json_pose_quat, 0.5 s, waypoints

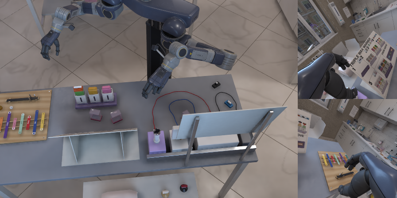R 492 -319 273, 31 13 -94, 95 -4 30, 49, tips 14 15 125, 23 79 125, 7 78 125, -10 40 66, -22 39 60. L 423 308 364, 31 -13 -94, -95 -5 -31, 62, tips 15 -8 124, 24 -85 126, 6 -85 125, -10 -40 66, -22 -39 60. Base. Camera 1079 795 1520, -44 -33 -83, -59 81 -1
{"right": {"position": [0.492, -0.319, 0.273], "rotation": [0.061, 0.704, 0.689, 0.157], "gripper": 0.049, "thumb": [0.014, 0.015, 0.125], "index": [0.023, 0.079, 0.125], "middle": [0.007, 0.078, 0.125], "ring": [-0.010, 0.040, 0.066], "little": [-0.022, 0.039, 0.060]}, "left": {"position": [0.423, 0.308, 0.364], "rotation": [0.061, -0.707, 0.686, -0.160], "gripper": 0.062, "thumb": [0.015, -0.008, 0.124], "index": [0.024, -0.085, 0.126], "middle": [0.006, -0.085, 0.125], "ring": [-0.010, -0.040, 0.066], "little": [-0.022, -0.039, 0.060]}, "base": [0.000, 0.000, 0.000]}

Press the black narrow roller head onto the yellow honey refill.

{"right": {"position": [0.492, -0.320, 0.272], "rotation": [0.061, 0.704, 0.689, 0.158], "thumb": [0.015, 0.015, 0.125], "ring": [-0.010, 0.041, 0.065]}, "left": {"position": [0.423, 0.307, 0.364], "rotation": [0.062, -0.707, 0.686, -0.159], "thumb": [0.015, -0.007, 0.124], "index": [0.024, -0.085, 0.125], "little": [-0.021, -0.039, 0.060]}, "base": [-0.031, -0.098, 0.306]}
